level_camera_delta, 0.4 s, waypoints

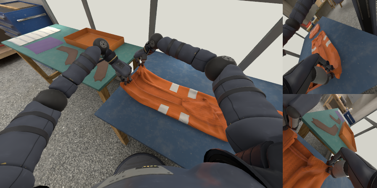R -5 431 594, 9 98 16, -88 0 48, 0, tips 13 37 125, 23 47 125, 7 50 125, -10 43 56, -22 41 51. L -95 431 427, 6 99 10, -88 0 48, 0, tips 15 -38 124, 25 -52 126, 7 -54 126, -10 -43 56, -22 -42 51. Base. Head -10 52. Camera 1321, 0 79 61, 100 0 0

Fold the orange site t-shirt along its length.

R537440481506500498500t506537481i495484492m498484490r500500500l501499501 L535439479503500499500t505467483i493518491m498519489r500500500l500500500
